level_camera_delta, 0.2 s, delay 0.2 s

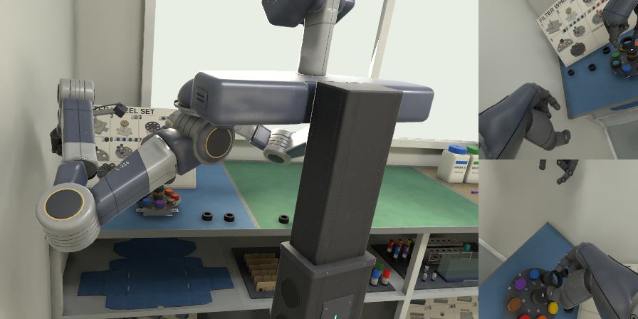R -211 463 1196, 1 100 0, -94 1 -33, 17, tips 15 24 124, 16 67 125, 7 45 63, -10 42 56, -22 42 51. L -367 397 981, 0 100 -1, 47 0 -88, 26, tips 15 -18 125, 15 -75 125, 7 -43 74, -10 -40 66, -22 -39 60. Base. Camera 613, 4 32 95, 99 -11 0

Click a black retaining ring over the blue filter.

R486562474500485501485t501514496i501487496m500499500r500500500l501499501 L500500500t500500500i500501500m500500500r500500500l500500499 B500500500
